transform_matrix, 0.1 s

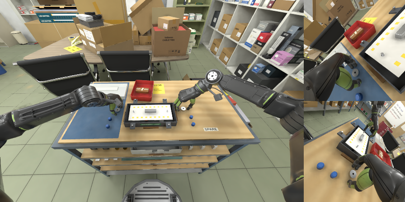R 497 -179 28, 0 0 -100, -3 100 0, 42, tips 15 18 124, 23 75 125, 6 75 126, -10 40 66, -22 39 59. L 487 192 29, -1 -1 -100, -97 23 1, 42, tips 15 -18 124, 23 -75 125, 6 -75 125, -10 -40 66, -21 -39 60. Base. Head 0 46. Camera 103 0 499, 69 0 -72, 0 -100 0
right matrix: -0.999 -0.032 0.004 0.497 -0.032 0.999 0.002 -0.179 -0.004 0.002 -1.000 0.028; gripper: 0.042; thumb: 0.015 0.018 0.124; index: 0.023 0.075 0.125; middle: 0.006 0.075 0.126; ring: -0.010 0.040 0.066; little: -0.022 0.039 0.059
left matrix: -0.234 -0.972 -0.008 0.487 -0.972 0.234 -0.006 0.192 0.008 0.006 -1.000 0.029; gripper: 0.042; thumb: 0.015 -0.018 0.124; index: 0.023 -0.075 0.125; middle: 0.006 -0.075 0.125; ring: -0.010 -0.040 0.066; little: -0.021 -0.039 0.060
base: 0.000 0.000 0.000
head: -0.002 0.803

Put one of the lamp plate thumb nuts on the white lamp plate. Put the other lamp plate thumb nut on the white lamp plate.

right matrix: -0.999 -0.032 0.004 0.497 -0.032 0.999 0.002 -0.179 -0.004 0.002 -1.000 0.029; gripper: 0.032; thumb: 0.015 0.023 0.124; index: 0.023 0.071 0.125; middle: 0.006 0.069 0.126; little: -0.021 0.039 0.059
left matrix: -0.235 -0.972 -0.008 0.487 -0.972 0.235 -0.007 0.192 0.009 0.006 -1.000 0.029; gripper: 0.033; thumb: 0.015 -0.023 0.124; index: 0.023 -0.071 0.125; middle: 0.006 -0.071 0.125; ring: -0.010 -0.040 0.067; little: -0.021 -0.038 0.059
